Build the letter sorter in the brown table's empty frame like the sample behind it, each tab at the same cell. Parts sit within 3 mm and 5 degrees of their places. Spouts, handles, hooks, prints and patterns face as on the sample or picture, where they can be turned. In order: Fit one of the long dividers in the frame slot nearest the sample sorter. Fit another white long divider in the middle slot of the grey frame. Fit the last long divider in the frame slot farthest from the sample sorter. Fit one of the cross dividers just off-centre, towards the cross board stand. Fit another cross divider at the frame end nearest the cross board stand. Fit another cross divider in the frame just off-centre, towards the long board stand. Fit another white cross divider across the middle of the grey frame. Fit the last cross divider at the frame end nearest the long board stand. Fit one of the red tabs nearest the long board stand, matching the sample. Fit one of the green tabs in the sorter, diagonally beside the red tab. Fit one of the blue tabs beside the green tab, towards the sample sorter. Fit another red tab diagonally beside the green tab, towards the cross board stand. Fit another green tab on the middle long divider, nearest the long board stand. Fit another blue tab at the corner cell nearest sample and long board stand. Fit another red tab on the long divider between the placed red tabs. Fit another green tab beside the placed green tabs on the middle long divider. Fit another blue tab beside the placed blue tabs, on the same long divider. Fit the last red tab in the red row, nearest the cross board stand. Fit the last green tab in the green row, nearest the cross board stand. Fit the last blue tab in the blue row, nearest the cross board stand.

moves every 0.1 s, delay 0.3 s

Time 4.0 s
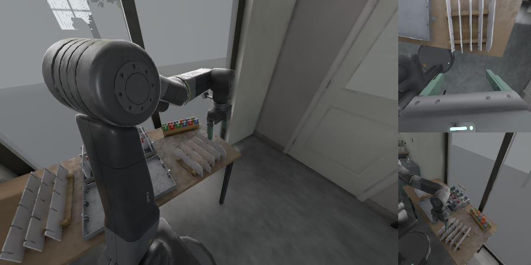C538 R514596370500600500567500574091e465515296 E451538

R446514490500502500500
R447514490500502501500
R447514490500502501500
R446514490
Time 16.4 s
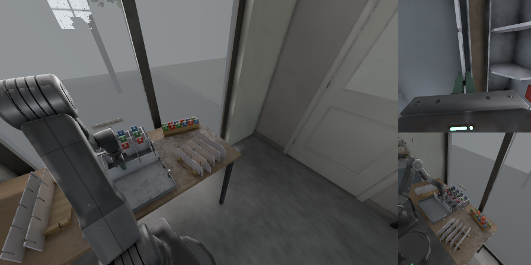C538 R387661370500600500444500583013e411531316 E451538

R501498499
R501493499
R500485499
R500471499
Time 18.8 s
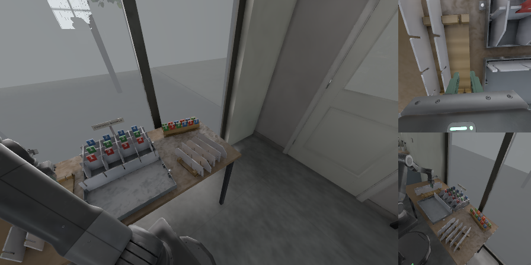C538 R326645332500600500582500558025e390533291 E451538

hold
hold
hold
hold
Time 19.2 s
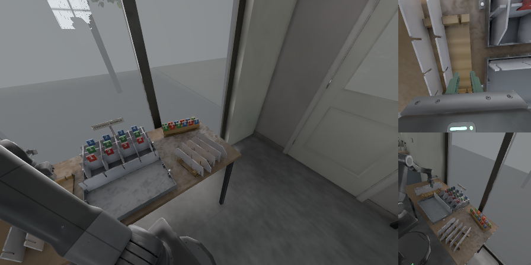C538 R325645331500600500583500556025e390533290 E451538

R502499500
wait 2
R500499500
R496500497
R491500493
R483502488
R478505485
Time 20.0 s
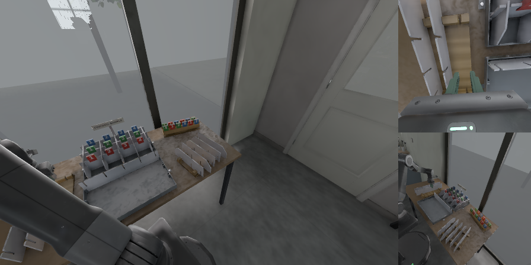C538 R325645331500600500583500556025e390533290 E451538

R479511485
R483515488
R491520493
R497522498
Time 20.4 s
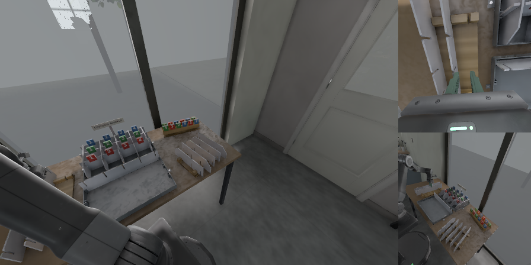C538 R318647327500600500583500556025e385536289 E451538

R501520500
R502515500
R502507500
hold
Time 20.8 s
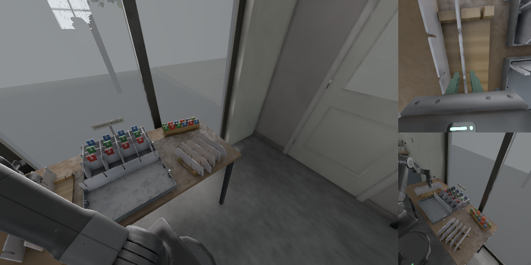C538 R313655323500600500583500556025e379542288 E451538

hold
R501499500500500500475
hold
hold
hold
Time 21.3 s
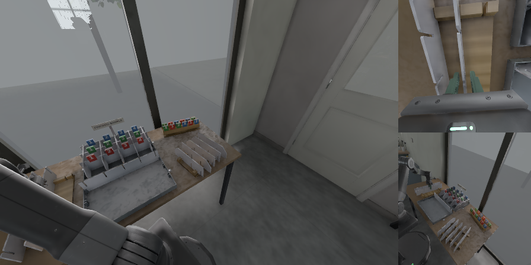C538 R313659323500600500583500556025e378543288 E451538

hold
hold
hold
hold
R501492500
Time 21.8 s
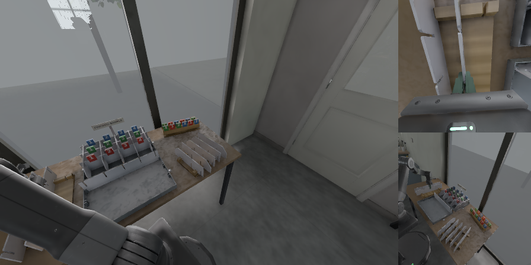C538 R313659323500600500583500556004e378543288 E451538

R501483500
R502473500
R504467501500498500500
R515463505500492500500
R528463510500486500500
R541472514500480500500
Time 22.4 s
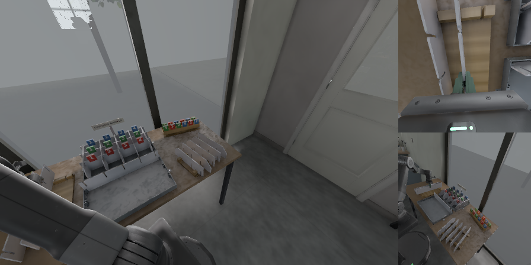C538 R314653323500600500583500556004e380541288 E451538

R547483516500476500500
R550491518500475499500
R551495518500474499500
R551497518500474499500
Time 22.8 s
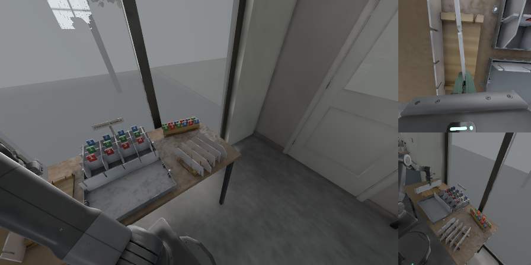C538 R324639327500600500570500572004e392531287 E451538

R551496517500474499500
R551496517500474499500
R551497517500473499500
R551497518500473499500
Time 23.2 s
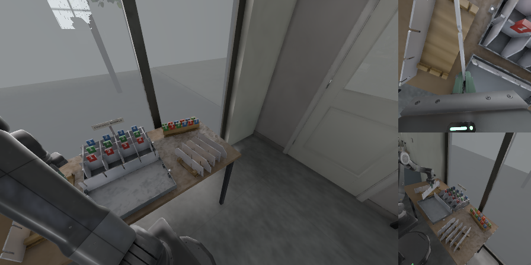C538 R346636335501600500537500593004e405523289 E451538

R551497518500474499500
R551497517501474499500
R550500517501474499500
R549507517500474499500
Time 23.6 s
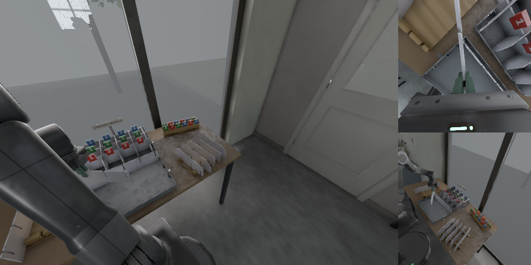C538 R367635343501600500497500600004e417519291 E451538

R545515516500476499500
R532525512501483499500
R518532506501490499500
R508527502
